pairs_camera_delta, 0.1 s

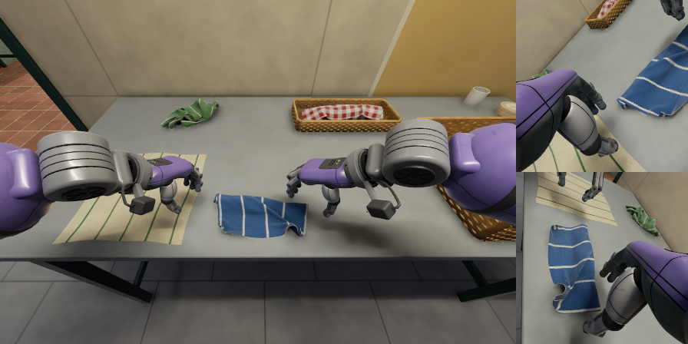R 115 66 442, 0 66 75, -78 -46 41, 70, tips 15 4 124, 21 89 125, 4 89 125, -12 90 122. L -162 57 449, 0 66 75, -42 68 -60, 49, tips 15 -15 125, 21 -79 125, 4 -79 125, -13 -80 122. Base. Head 0 49. Camera 460, 0 -66 -75

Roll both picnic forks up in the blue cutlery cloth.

R: position x=+0 y=-9 z=+0 rotation rx=+0.0 ry=+5.2 rz=+5.9 grip=+1 thumb thumb_x=+0 thumb_y=+0 thumb_z=+0 index index_x=+0 index_y=+0 index_z=+0 middle middle_x=+0 middle_y=+0 middle_z=+0 ring ring_x=+0 ring_y=+0 ring_z=+0 | L: position x=-11 y=-11 z=+2 rotation rx=+0.0 ry=-0.5 rz=-0.6 grip=+1 thumb thumb_x=+0 thumb_y=+0 thumb_z=+0 index index_x=+0 index_y=+0 index_z=+0 middle middle_x=+0 middle_y=+0 middle_z=+0 ring ring_x=+0 ring_y=+0 ring_z=+0 | base forward=+0 left=+0 turn_left=+0.0 | head pan=+0.1 tilt=+0.0
